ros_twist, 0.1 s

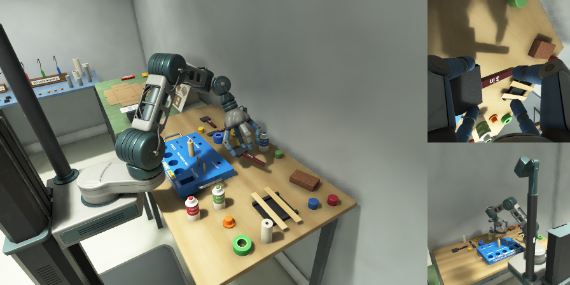R 610 -62 111, 11 -55 -83, -23 -83 51, 84, tips 0 -61 157, 41 0 155, 0 41 155, -63 0 157. Base. Camera 132 -776 676, 35 77 -53, 88 -46 -8

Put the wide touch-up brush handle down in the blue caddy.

twist: {linear: {x: -0.064, y: 0.027, z: 0.073}, angular: {x: 0.62, y: 0.86, z: 0.69}}
gripper: {position: 0.068}
thumb: {thumb_x: 0.000, thumb_y: 0.000, thumb_z: 0.000}
index: {index_x: 0.000, index_y: 0.000, index_z: 0.000}
middle: {middle_x: 0.000, middle_y: 0.000, middle_z: 0.000}
ring: {ring_x: 0.000, ring_y: 0.000, ring_z: 0.000}
cmd_vel: {linear: {x: 0.000, y: 0.000}, angular: {z: 0.00}}
